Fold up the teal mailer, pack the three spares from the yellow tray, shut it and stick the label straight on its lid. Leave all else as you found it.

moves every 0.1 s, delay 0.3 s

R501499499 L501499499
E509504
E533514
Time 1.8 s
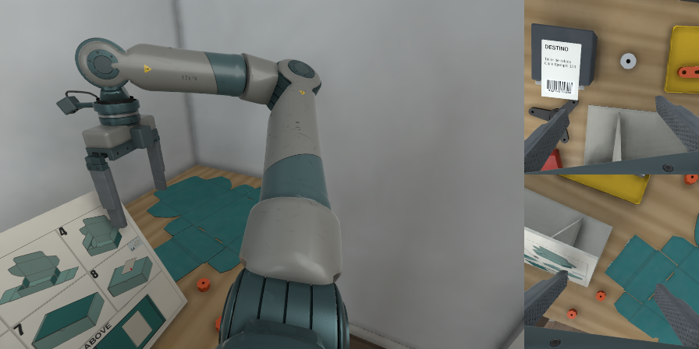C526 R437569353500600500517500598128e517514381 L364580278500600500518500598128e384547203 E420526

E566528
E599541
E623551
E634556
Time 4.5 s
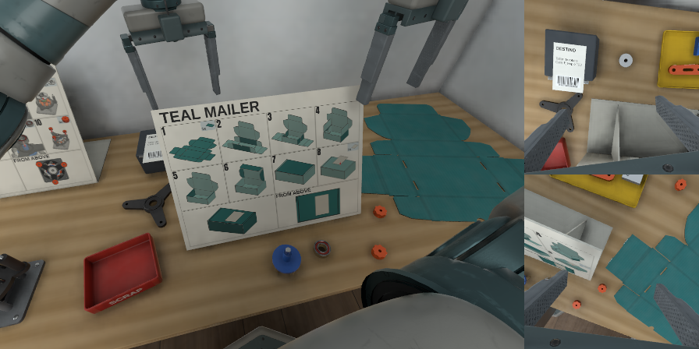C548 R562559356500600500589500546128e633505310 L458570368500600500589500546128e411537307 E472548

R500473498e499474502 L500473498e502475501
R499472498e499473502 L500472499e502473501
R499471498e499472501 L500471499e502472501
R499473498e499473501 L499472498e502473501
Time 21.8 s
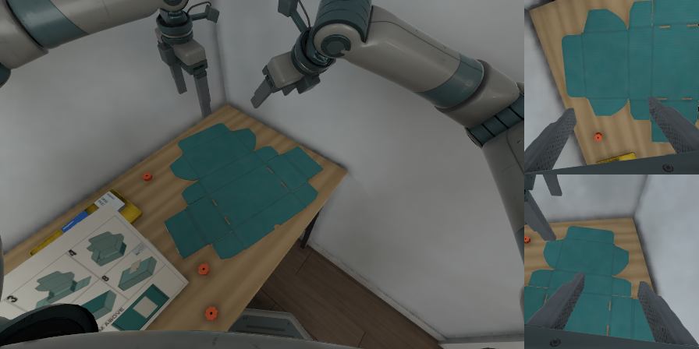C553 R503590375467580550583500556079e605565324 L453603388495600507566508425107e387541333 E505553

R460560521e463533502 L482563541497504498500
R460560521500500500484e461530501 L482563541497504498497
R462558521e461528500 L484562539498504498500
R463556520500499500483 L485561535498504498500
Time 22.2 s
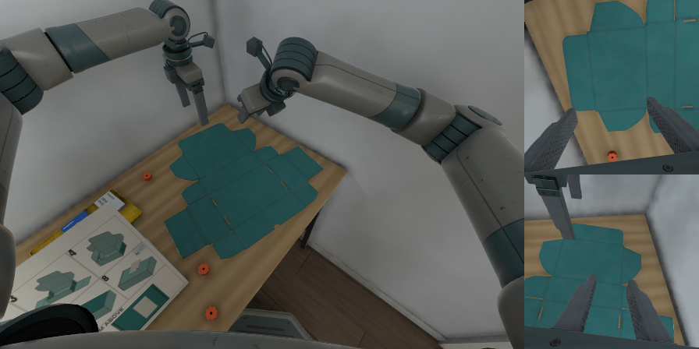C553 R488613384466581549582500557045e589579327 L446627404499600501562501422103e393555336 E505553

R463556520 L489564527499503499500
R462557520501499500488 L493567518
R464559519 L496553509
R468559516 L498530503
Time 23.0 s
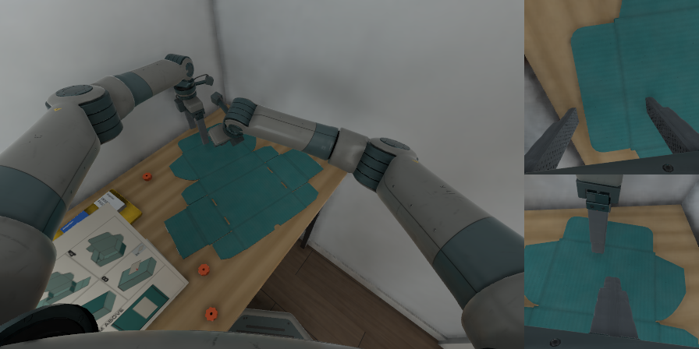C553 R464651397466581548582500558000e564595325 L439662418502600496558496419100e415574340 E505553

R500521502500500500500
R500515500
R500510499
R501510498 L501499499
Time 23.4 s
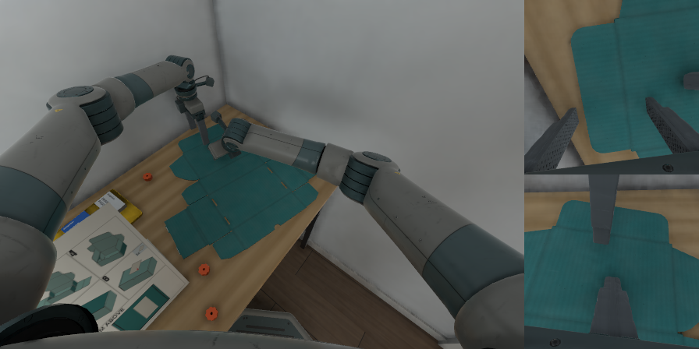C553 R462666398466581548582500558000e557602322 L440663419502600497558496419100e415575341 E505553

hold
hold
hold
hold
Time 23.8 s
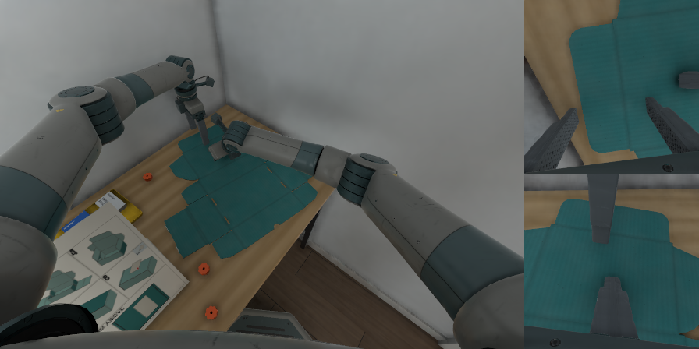C553 R461667400466580549582499558000e556603322 L440663419502600497558497419100e415575342 E505553

hold
hold
L501499500
L502499501
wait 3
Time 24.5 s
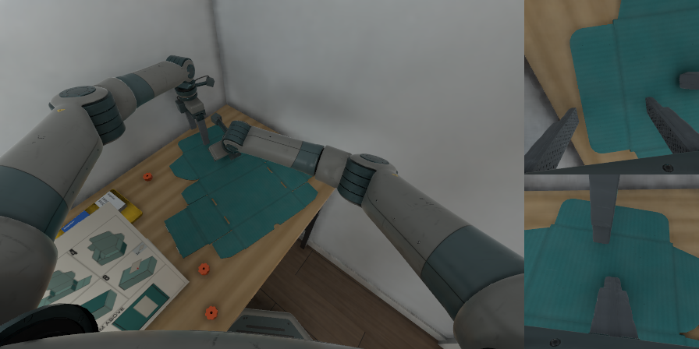C553 R461667400466580549582499558000e556603322 L440662420502600497558497419100e415575342 E505553

L499512499
L498522499
L498523498
L500512498
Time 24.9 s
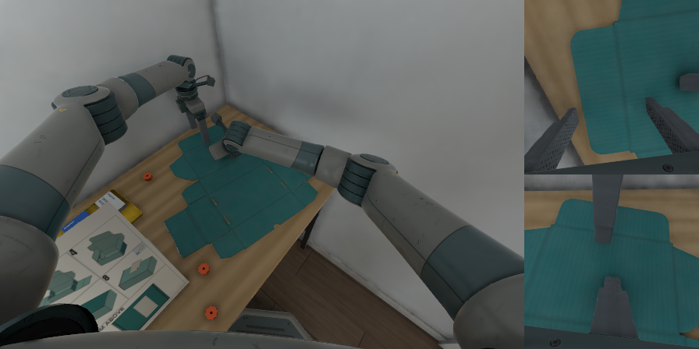C553 R461667400466580549582499558000e556603322 L440663420502600497558497419100e417575342 E505553

L502503495
L504500493
L504500493
hold
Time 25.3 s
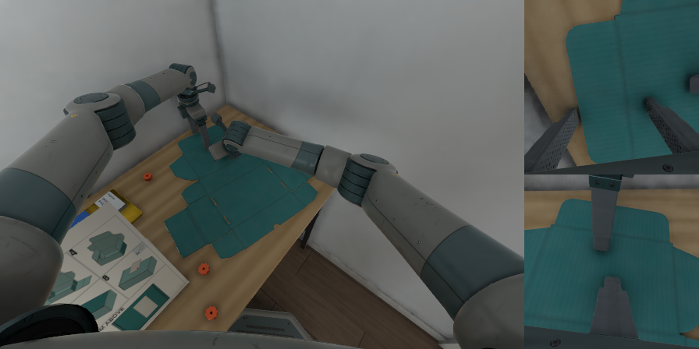C553 R461667400466580549582499558000e556603322 L440669420502600497558497419100e419578342 E505553

L503498496
L503496496499500499500e502496502
L503493495
L504490495
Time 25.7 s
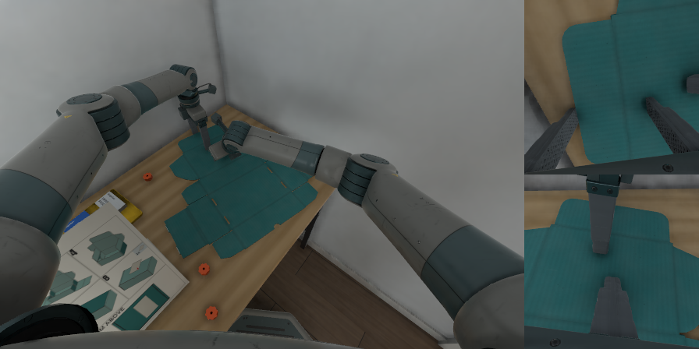C553 R462667399466580549582499558000e556603322 L440669419501600498558497419101e416578341 E505553

L504488494
L505486492
L507483491
L508482489
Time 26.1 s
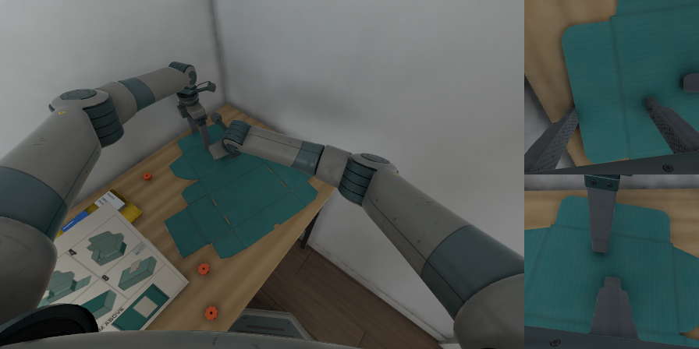C553 R462666399466580549582499558000e556603322 L440666418502600498558498419101e414576341 E505553

R501510499499500500500 L510481487
L510483487
L506486492
L504492496
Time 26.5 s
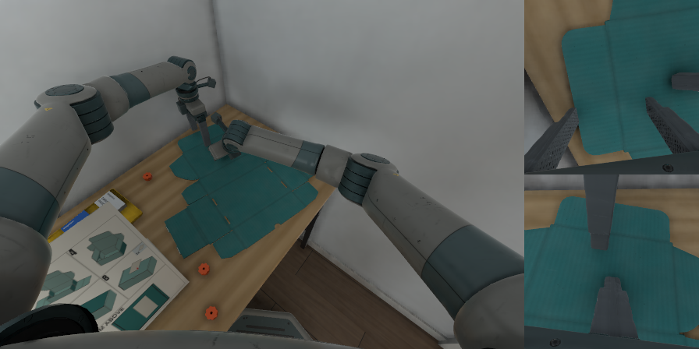C553 R461666399466580549582499558000e556603322 L442660415502600498558497419100e409573341 E505553

L497503505
L491515513
L488526516
L490529513
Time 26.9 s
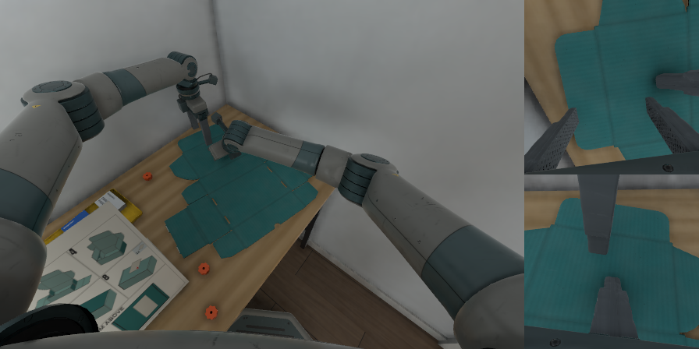C553 R461666400465580549581500558000e557603322 L444657414502600497558497419100e407571340 E505553

L496518505
L501501498
L505485493
L507478489
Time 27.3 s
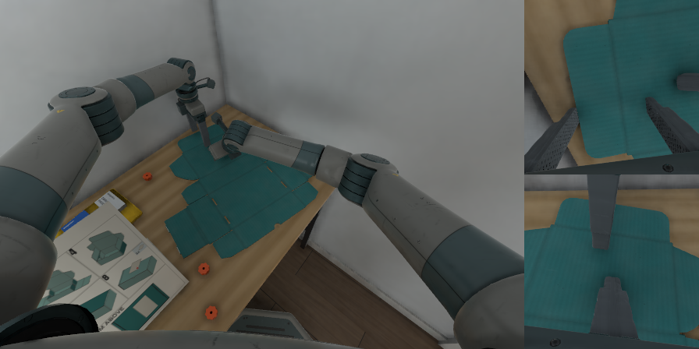C553 R461666399465580549581500558000e556603322 L440666418503600496558495419100e416576342 E505553

L509477488e483486498
L508480488500500500485
L508487489
L506494490499500500473
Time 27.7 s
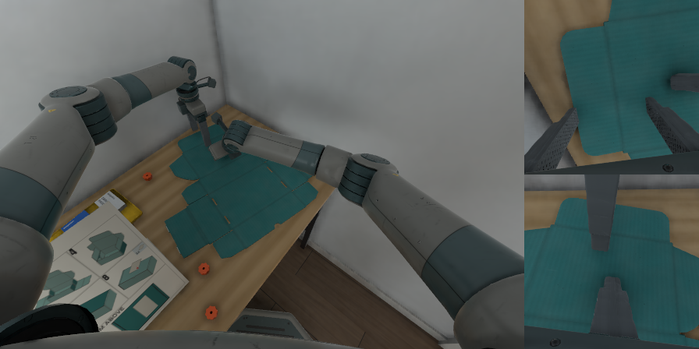C553 R462666400465580549581500558000e557603322 L442660416502600497558497419100e410573341 E505553

L504501495498500499500
L500505500497500498475
L496508507495500496500
L492508511494500496500
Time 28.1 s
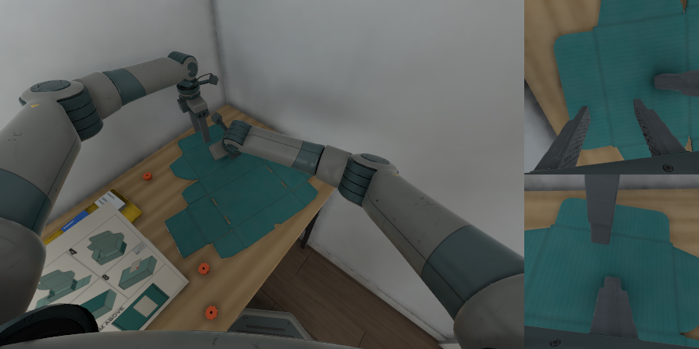C553 R461666400465580549581500558000e556603322 L444657413502600497558496419065e406571340 E505553

L494506509495500496500
hold
hold
L499500499500500501474
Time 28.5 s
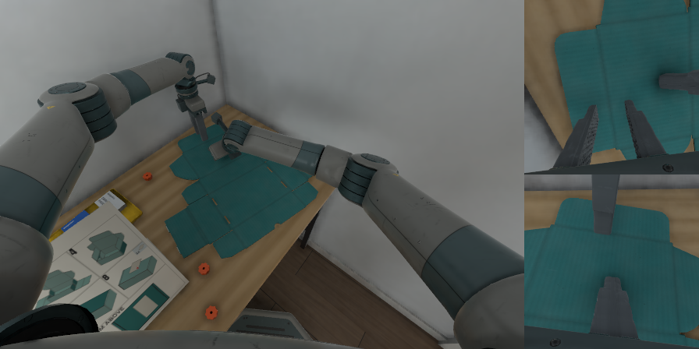C553 R462666400465580549581500558000e557603322 L443659415506599491558489419040e412573342 E505553

hold
hold
hold
L500499499501500500486
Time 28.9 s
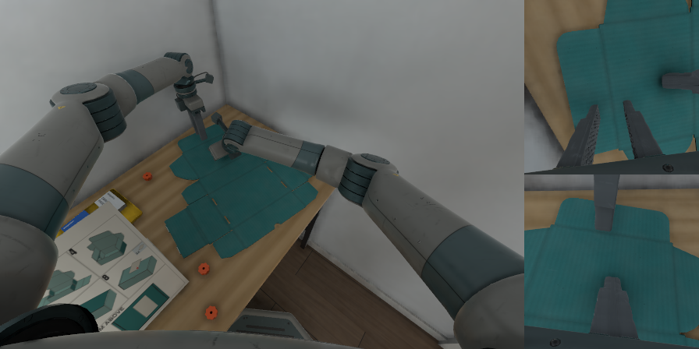C553 R461666400465580549581500558000e557603322 L442660416507599490558487419019e416574342 E505553

hold
hold
hold
hold
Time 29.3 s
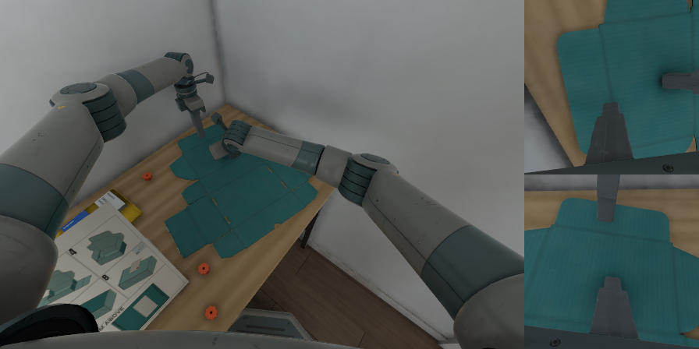C553 R461666400465580549581500558000e556603322 L442660416507599490558488419000e415573342 E505553

hold
hold
L501501499
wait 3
L499501502501500501533
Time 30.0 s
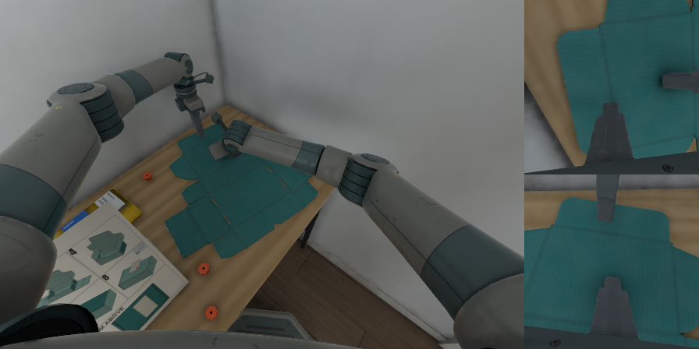C553 R461666400465580549581500558000e556603322 L442660416507599491558488419000e415574342 E505553

L497502504502500502540
L495503506503500502540
L494503506504500503540
L494503507504500503540
L495505506504500503528
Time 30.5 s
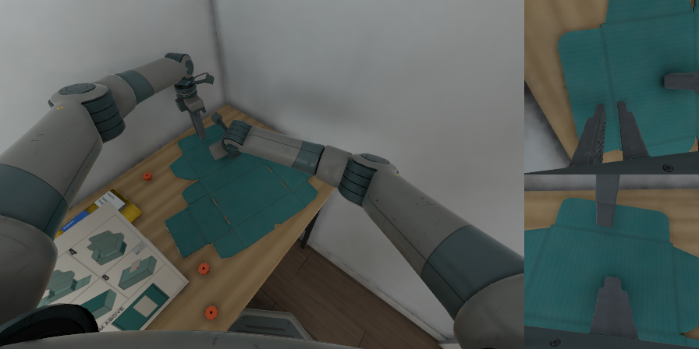C553 R461666400465580549581500558000e556603322 L442660417506600492558490419042e416574342 E505553

L497515505
L498525502
L499523500
L501512499
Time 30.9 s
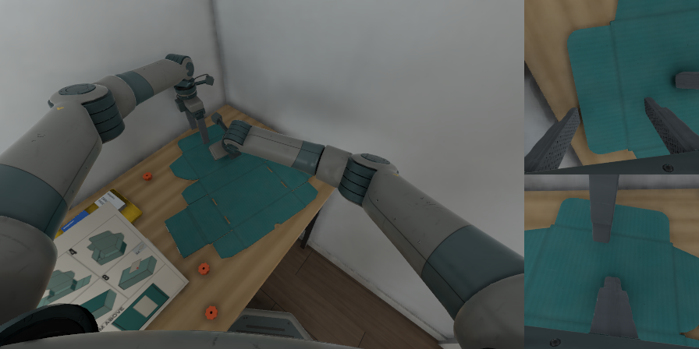C553 R461666400465580549581500558000e557603322 L440662419503600496558495419099e416574342 E505553

L503503495
L505500491
L505500491
hold
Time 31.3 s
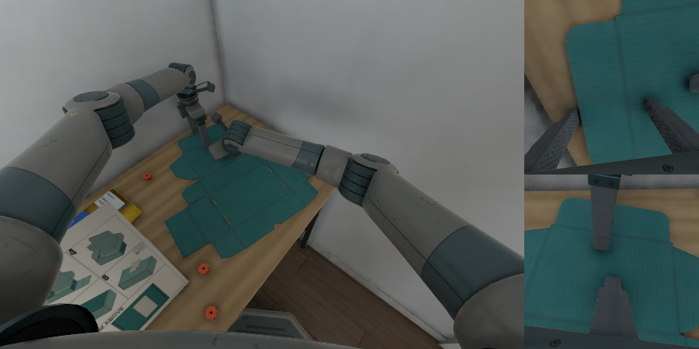C553 R461666399465580549581500558000e556603322 L439668420502600497558496419099e419578342 E505553

L504499495
L504497495
L504494494
L505492494
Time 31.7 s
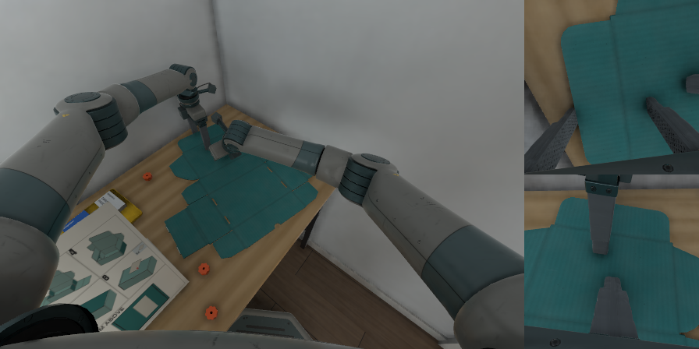C553 R462666399466580549581500558000e557603322 L440668418502600498558497419101e415578341 E505553

L505490493
L506488491e497491502
L508486490e495492500
L509484488e493491500
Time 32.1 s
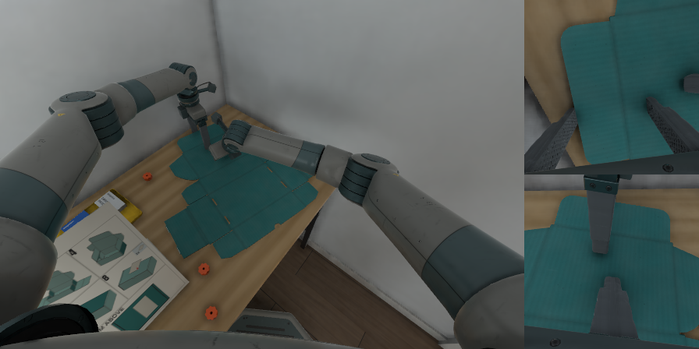C553 R462666399466580549581500558000e557603322 L440667418501600498558498419102e414577341 E505553

L511484487
L512485485
L511488486
L510492487
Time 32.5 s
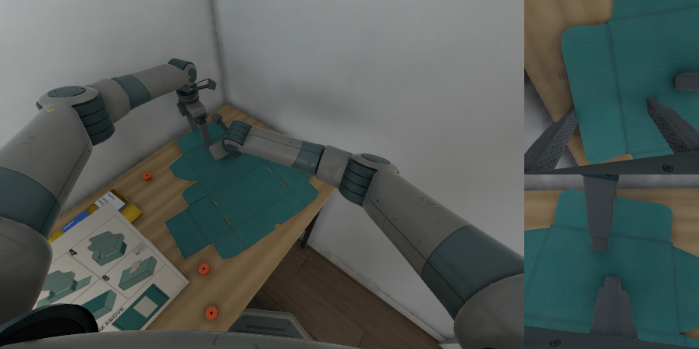C553 R462666399466580549581500558000e557603322 L441662417501600499558499419102e409573340 E505553

L508496490
hold
hold
hold
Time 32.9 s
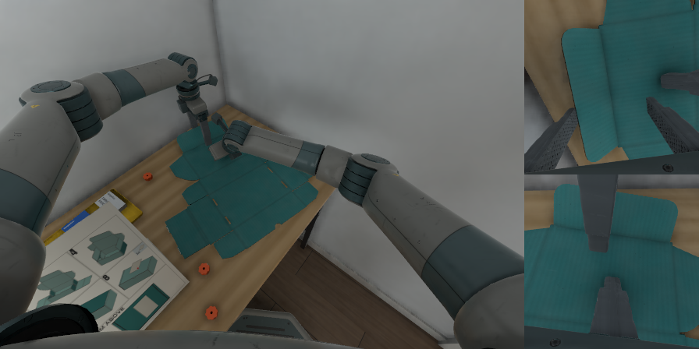C553 R462666399466580549581500558000e557603322 L443657414501600500558499419101e406571340 E505553

L505501495
L505498494497500499483
L505499494
L505502494497500498478
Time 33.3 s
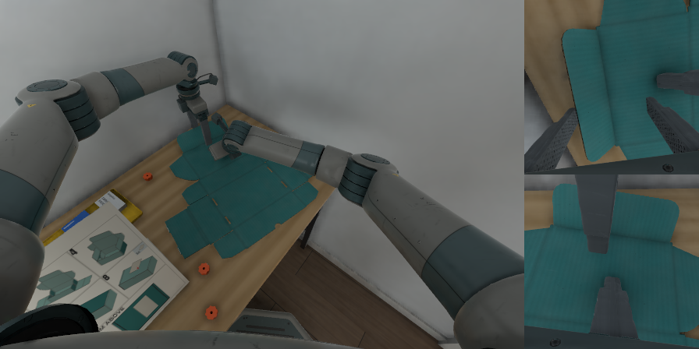C553 R462666399466580549581500558000e557603322 L444656414501600499558499419101e405570340 E505553

L503507497497500498500
L500511501495500497474
L496512506494500496500
L494511510493501495474
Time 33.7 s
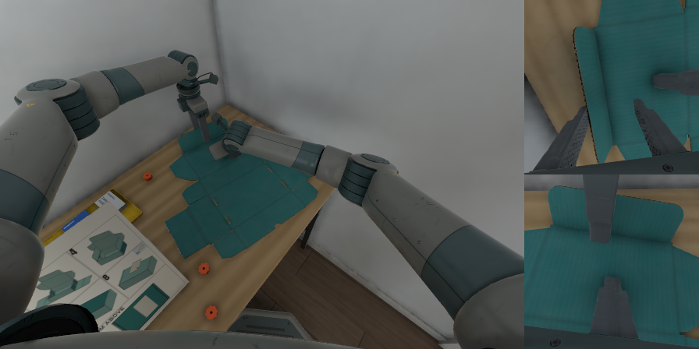C553 R461666400465580549581500558000e556603322 L444656413502600498559497419066e405571340 E505553

L495507508495501496500
hold
L500501500
hold
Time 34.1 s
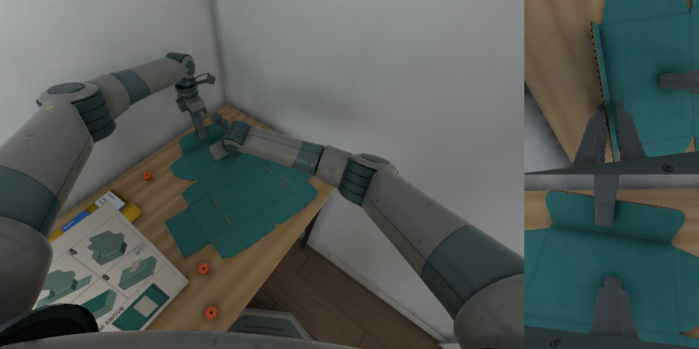C553 R462666399465580549581500558000e557603322 L443659415506599492558490419014e412573341 E505553

hold
L501500499500500500485
hold
hold
hold
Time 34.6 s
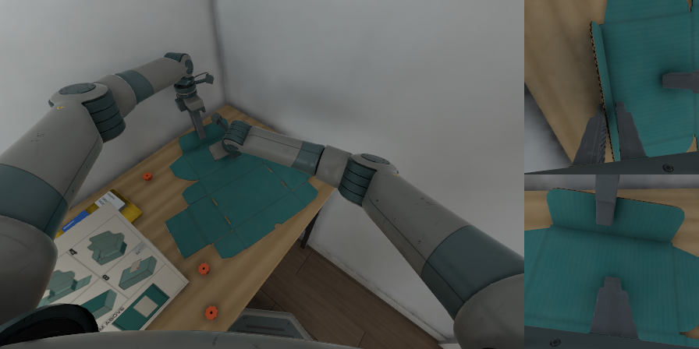C553 R461666399465580549581500558000e556603322 L442660416507599490558488419013e416574342 E505553

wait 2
R506491491
R513474480
R525470461e544497501
R536476447
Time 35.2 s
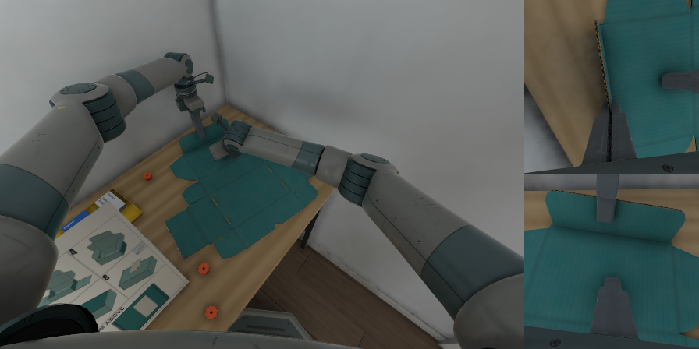C553 R462666399465580549581500558000e557603322 L442660416507599490558487419002e416574342 E505553

R544490436
R545495433499499500500
R545497432
R544499434e553512476
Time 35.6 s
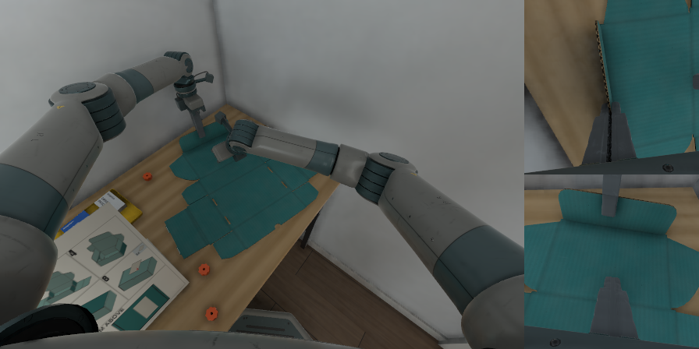C553 R468659389466581549582500558000e569602321 L443659415508599489558487419002e416573342 E505553

R537509444e543513476
R528519457e531514477
R516524475e517513483
R507522489 L500499498
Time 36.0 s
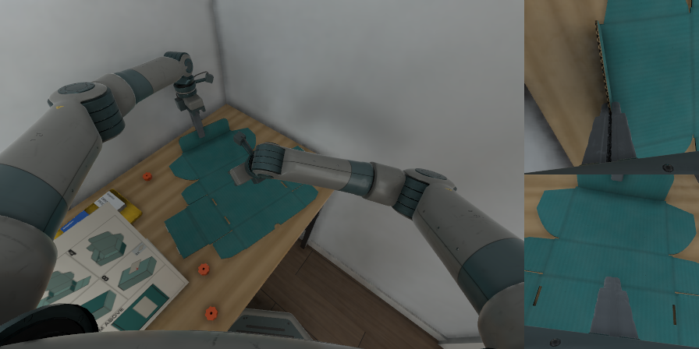C553 R484658364465581548581500558000e592609311 L442660415507599490558487419002e416573342 E505553

R502518497 L500493497502499501500
R500514499 L500484496503499502500
R500509499 L502471495503499502500
L504462493502500501500
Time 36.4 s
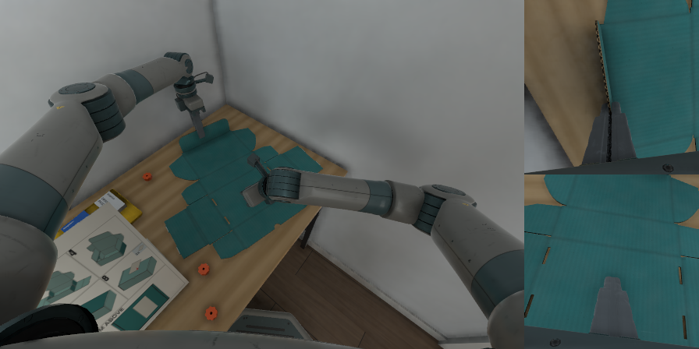C553 R489666356466581548581500559000e595613306 L442660415507599490558487419002e415573342 E505553

L507453489e481473499
L511448484
L515445478498500499500
L520447471497500498500
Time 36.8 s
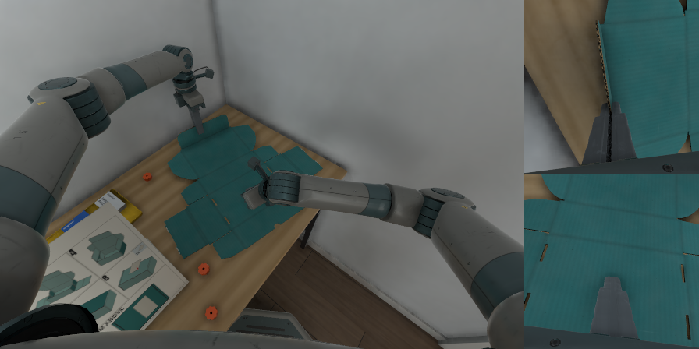C553 R489666357465580548581500559000e596614306 L443650415504600494558492419002e407567341 E505553

L525453465496500497500
L528462460496500496500
L530471458495500496500
L531479456495500496500
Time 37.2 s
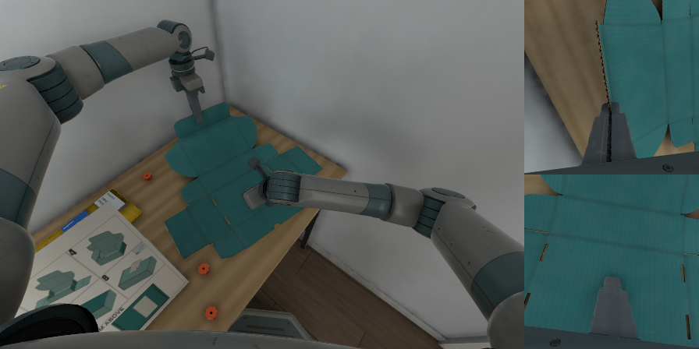C553 R489666356465580548581500559000e596614306 L447634410504600494559493419002e401559340 E505553

L531488457494500495500e493497497
L529495460493500494500e496502498
L521500471
L513501482497500497500
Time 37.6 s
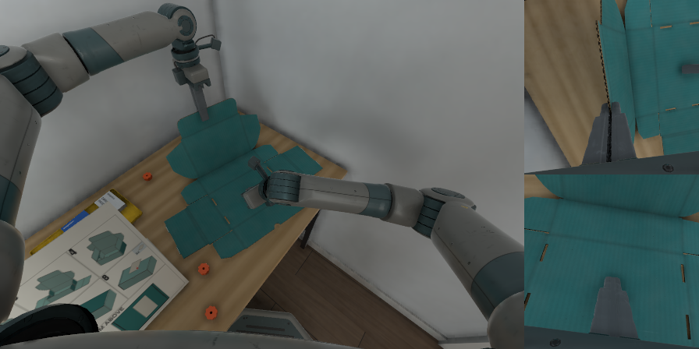C553 R489666357465580548581500559000e596614307 L457622395506599491558489420002e395554338 E505553

L507502491505500504500
L504505494513500509514
L503521496512500509500
L502542497507500505500
